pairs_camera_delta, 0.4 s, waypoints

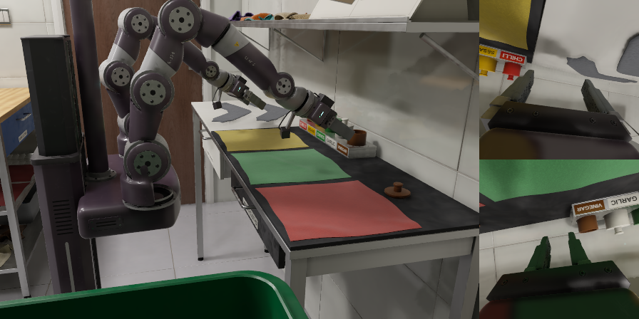R 271 -72 1085, 80 47 37, -24 -31 92, 36. L 53 -207 1519, 72 43 55, -48 -27 83, 94. Base. Camera 1208, 0 -95 -31

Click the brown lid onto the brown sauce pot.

R: position x=+26 y=+69 z=-153 rotation rx=-0.4 ry=+18.0 rz=+6.1 | L: position x=+0 y=+0 z=+0
